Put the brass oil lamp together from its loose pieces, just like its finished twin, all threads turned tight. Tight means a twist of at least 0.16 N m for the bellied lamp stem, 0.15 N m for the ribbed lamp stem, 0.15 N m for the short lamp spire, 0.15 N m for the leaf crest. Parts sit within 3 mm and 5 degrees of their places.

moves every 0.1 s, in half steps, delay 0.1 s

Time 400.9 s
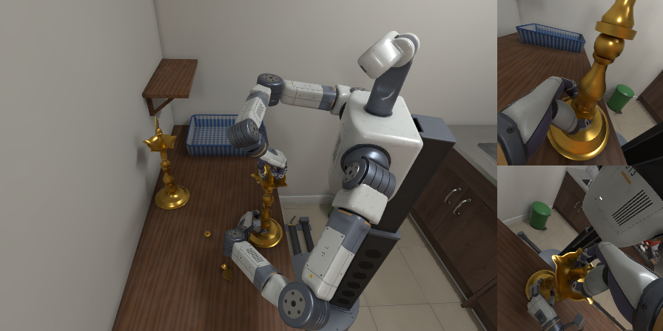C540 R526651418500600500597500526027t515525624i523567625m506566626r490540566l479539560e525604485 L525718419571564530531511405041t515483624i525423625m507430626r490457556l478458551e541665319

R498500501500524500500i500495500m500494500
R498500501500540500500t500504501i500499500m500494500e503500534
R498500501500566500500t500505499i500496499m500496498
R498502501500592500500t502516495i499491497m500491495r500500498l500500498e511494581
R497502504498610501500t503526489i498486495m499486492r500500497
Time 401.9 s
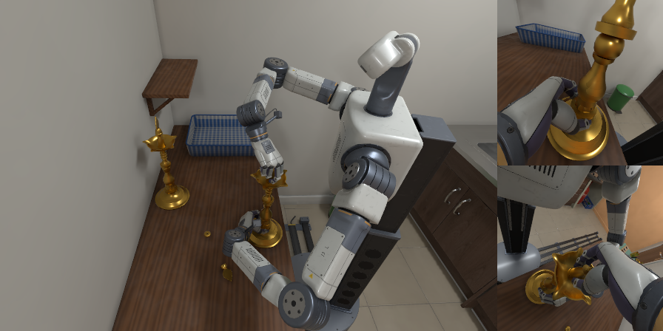C540 R526651418500600501551501414017t514530624i524562626m506561625r490540562l479540556e532597515 L526718419571564530531510405041t515483624i525423625m507430626r490457556l478458551e541665319

R500500504498590501500
R500500504499572498500r500501497l500501498e548384484
R501500502500558500500
R501500502501552502500
R501500502501548502500t505529489r499501499l500501498
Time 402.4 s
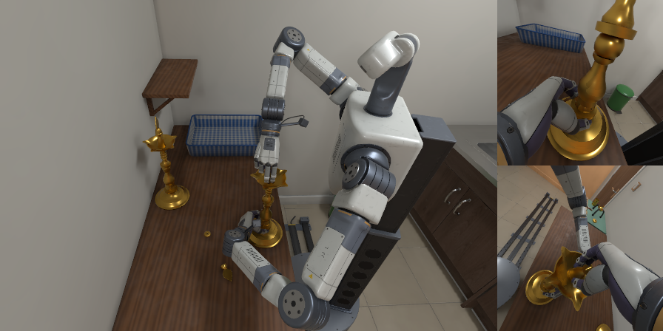C540 R526651418500600500475500403016t514530624i524562626m506560626r491541558l479540553e547564513 L525718419571564530530511405041t516483624i525423625m507430626r490457556l478458551e541665319

R501500502500546500500e562394407
R501500502501542497500e544434433
R501500502501540497500r500501499l500501499e509484478
R501500502500540500500e484518512
R501500502500540500500
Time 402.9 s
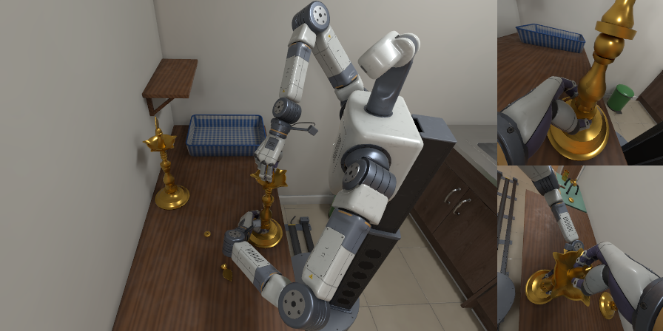C540 R526651418500600500441500419016t515530624i524562626m506560626r490542556l478542551e554551501 L525718419571564530530511405041t516483624i525423625m507430626r490457556l478458551e541665319

R501500502500540500500
R503500501500556500500
R503500501500584500500
R502500499499606498500e485498421
R502500499500614500500e458530425
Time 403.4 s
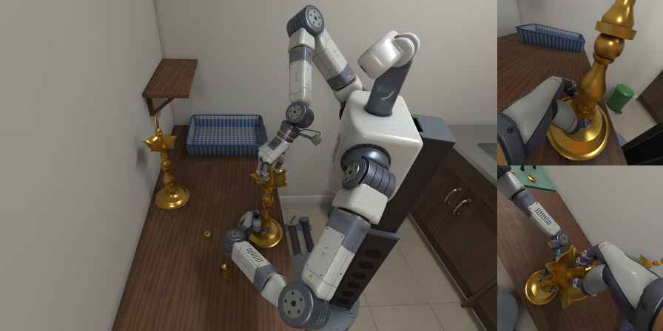C540 R526651419499600500407499463016t515530624i524562626m506560626r490542556l478542551e551552492 L525718419571564530530511405041t516483624i525423625m507430626r490457556l478458551e541665319

R502500499500614500500e431570437
R499500498501614497500e419598445
R499500498501616497500e423612448
R499500498499616498500e447590443
R499500498500588500500
